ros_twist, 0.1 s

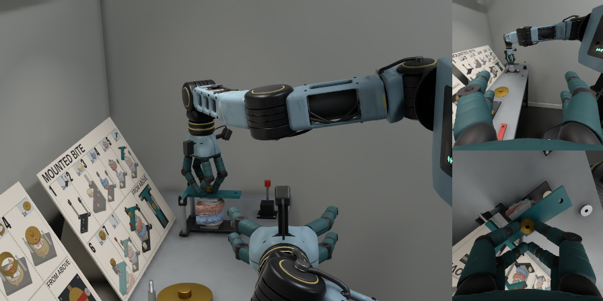R 392 -626 113, 0 0 -100, -48 88 0, 17, tips 18 -17 130, 19 17 130, -19 6 127, -19 -6 127. L 450 42 299, -34 -94 -7, -94 34 0, 112, tips 19 66 131, 19 -66 131, -19 -66 131, -19 66 131. Base. Camera 754 843 679, -26 -92 -30, -96 28 -3

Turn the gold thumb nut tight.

right_twist: {linear: {x: 0.000, y: 0.000, z: 0.000}, angular: {x: 0.00, y: 0.00, z: 0.00}}
right_gripper: {position: 0.003}
right_thumb: {thumb_x: 0.000, thumb_y: 0.000, thumb_z: 0.000}
right_index: {index_x: 0.000, index_y: 0.000, index_z: 0.000}
right_middle: {middle_x: 0.000, middle_y: 0.000, middle_z: 0.000}
right_ring: {ring_x: 0.000, ring_y: 0.000, ring_z: 0.000}
left_twist: {linear: {x: 0.000, y: 0.000, z: 0.000}, angular: {x: 0.00, y: 0.00, z: 0.00}}
left_gripper: {position: 0.112}
left_thumb: {thumb_x: 0.000, thumb_y: 0.000, thumb_z: 0.000}
left_index: {index_x: 0.000, index_y: 0.000, index_z: 0.000}
left_middle: {middle_x: 0.000, middle_y: 0.000, middle_z: 0.000}
left_ring: {ring_x: 0.000, ring_y: 0.000, ring_z: 0.000}
cmd_vel: {linear: {x: 0.000, y: 0.000}, angular: {z: 0.00}}
